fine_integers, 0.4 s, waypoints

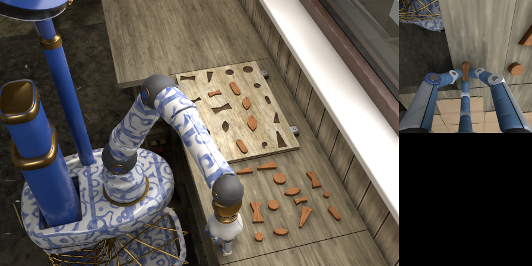R 298 -365 823, 0 0 -100, 80 -59 0, 14, tips 0 -15 147, 12 7 147, -15 8 147. Base. Camera 90 -921 1943, 16 64 -75, 97 -25 0
29784,-36510,82322,28044,14149,27,1447,0,-1453,14652,1195,710,14661,-1510,839,14661,0,0,0

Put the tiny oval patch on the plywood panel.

32306,-32470,86077,27956,14268,32,43,0,-779,14332,323,-167,14061,-1171,717,14524,20,-1,-4
